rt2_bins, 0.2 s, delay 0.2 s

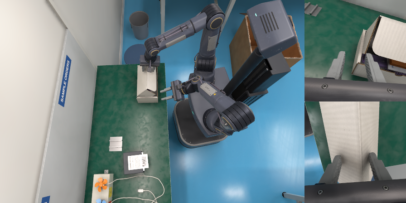R 429 -209 985, 16 -3 -99, 97 -16 16, 51. L 373 -31 966, 84 -11 -53, -4 -99 13, 36. Base. Camera 466 361 1960, -2 -35 -94, -98 19 -5

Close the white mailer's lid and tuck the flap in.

0 125 129 120 125 111 129 138 142 159 131 107 138 146 171 128 128 128
